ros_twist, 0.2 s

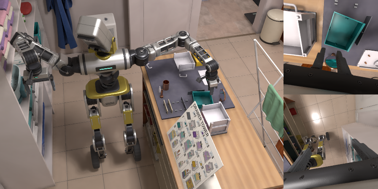R 322 -336 458, 0 0 -100, 0 -100 0, 110. L 232 629 156, 1 12 -99, -100 9 0, 30. Base. Camera 1463 -46 1547, -67 13 -73, 19 98 -1

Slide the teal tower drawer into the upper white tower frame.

right_twist: {linear: {x: 0.000, y: 0.000, z: 0.000}, angular: {x: 0.00, y: 0.00, z: 0.00}}
right_gripper: {position: 0.110}
left_twist: {linear: {x: -0.168, y: 0.029, z: -0.068}, angular: {x: -0.67, y: 0.06, z: -0.23}}
left_gripper: {position: 0.030}
cmd_vel: {linear: {x: 0.000, y: 0.000}, angular: {z: 0.00}}
